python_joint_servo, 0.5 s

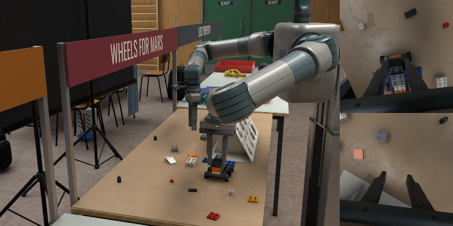R joints 78 52 -99 129 -107 81 -108, 454 -239 102, 0 0 -100, 12 -99 0, 51. L joints 74 39 -102 134 65 -83 -15, 397 151 73, 0 0 -100, 92 -38 0, 42. Torso joints 734. Base. Camera 612 1474 623, -3 -97 -26, -100 3 -1
right.servo_j([1.368, 0.906, -1.724, 2.243, -1.871, 1.405, -1.894])
right.gripper.move(0.051)
left.servo_j([1.298, 0.683, -1.788, 2.341, 1.138, -1.448, -0.255])
left.gripper.move(0.042)
torso.move(0.734)
base.move(0.000, 0.000, 0.000)

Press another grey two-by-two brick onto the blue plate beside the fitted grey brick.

right.servo_j([1.360, 1.025, -1.772, 2.314, -1.918, 1.368, -2.215])
left.servo_j([1.413, 0.731, -1.735, 2.363, 1.288, -1.467, -0.307])
torso.move(0.736)
